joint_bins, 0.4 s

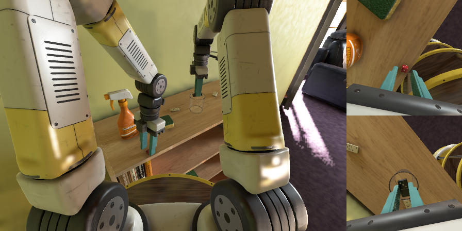R joints -17 36 -21 83 3 63 85, 664 -145 112, 0 0 -100, -100 -6 0, 23. L joints -15 17 5 135 -20 43 -4, 377 83 32, -13 12 -98, -66 -75 0, 35. Camera -49 -3 516, 79 -2 -61, -3 -100 0

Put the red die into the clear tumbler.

132 141 130 142 132 101 125 0 128 134 126 130 125 119 131 0
